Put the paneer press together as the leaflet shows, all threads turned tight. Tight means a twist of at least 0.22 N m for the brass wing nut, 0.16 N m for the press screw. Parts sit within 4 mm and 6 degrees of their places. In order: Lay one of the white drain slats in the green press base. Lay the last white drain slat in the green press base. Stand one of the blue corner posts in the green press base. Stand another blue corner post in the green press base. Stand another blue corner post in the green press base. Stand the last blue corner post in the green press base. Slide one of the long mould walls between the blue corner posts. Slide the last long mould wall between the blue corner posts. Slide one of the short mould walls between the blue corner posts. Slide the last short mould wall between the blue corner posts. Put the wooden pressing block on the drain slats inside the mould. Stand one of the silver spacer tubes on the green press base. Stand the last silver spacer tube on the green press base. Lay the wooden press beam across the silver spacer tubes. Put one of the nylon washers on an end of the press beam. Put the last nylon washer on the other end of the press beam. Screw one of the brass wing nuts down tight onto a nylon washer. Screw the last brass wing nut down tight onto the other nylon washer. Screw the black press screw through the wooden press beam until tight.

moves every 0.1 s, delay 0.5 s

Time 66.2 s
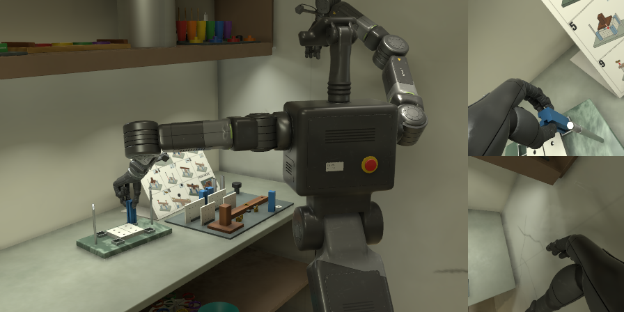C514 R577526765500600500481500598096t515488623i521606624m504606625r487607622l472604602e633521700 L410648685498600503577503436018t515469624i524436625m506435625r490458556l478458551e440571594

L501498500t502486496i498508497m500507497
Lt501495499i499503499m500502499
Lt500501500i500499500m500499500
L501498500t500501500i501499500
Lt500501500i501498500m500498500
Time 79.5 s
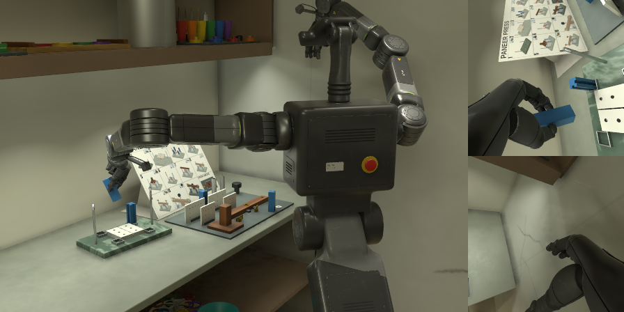C514 R577526765500600500481500598096t515488623i521606624m504606625r487607622l472604602e633521700 L400628667449585516474503403019t515470624i523436625m507436625r490457556l478458551e450561572

L508529479506512508500
L504519490503506504500
L502509497t501486496
L500501500500501500500t501485495
Lt501486496
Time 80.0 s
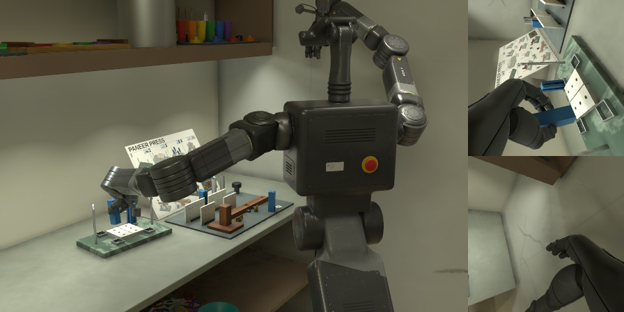C514 R577526765500600500481500598096t515488623i521606624m504606625r487607622l472604602e633521700 L405643649441567545442504418019t515470624i524436625m507436625r489457556l478458551e467590554

hold
hold
L501500500500501500500
L502502500501501500500
L502504500501501500500
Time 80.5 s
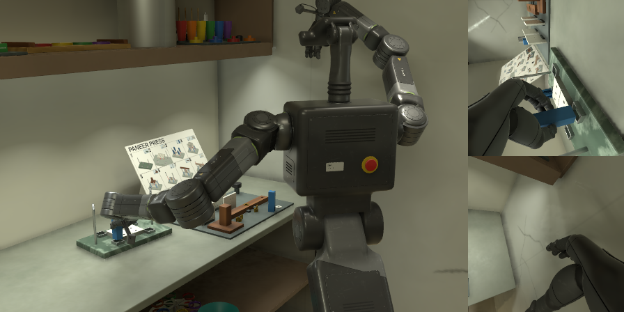C514 R577526765500600500481500598096t515488623i521606624m504606625r487607622l472604602e633521700 L408651644442560555433504426019t514470624i524436625m507436625r489457556l478458551e474602553

L501505500
L500505501
L501505501
L501506501
L501507500t503484495i499508497m499508497
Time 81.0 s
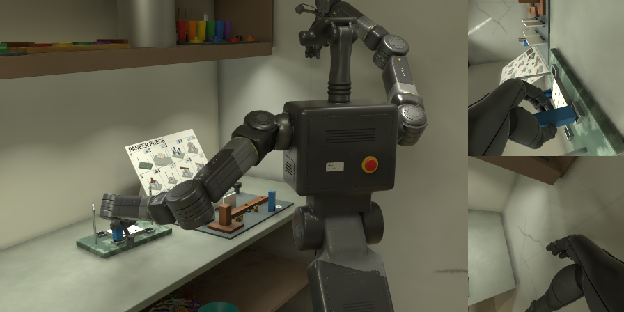C514 R577526765500600500481500598096t515488623i521606624m504606625r487607622l472604602e633521700 L408652644443560556432504427019t515470624i524436625m507436625r489457556l478458551e474603553

L501498500t505481494i498510497m499509497
L501496500
Lt506481494
hold
hold
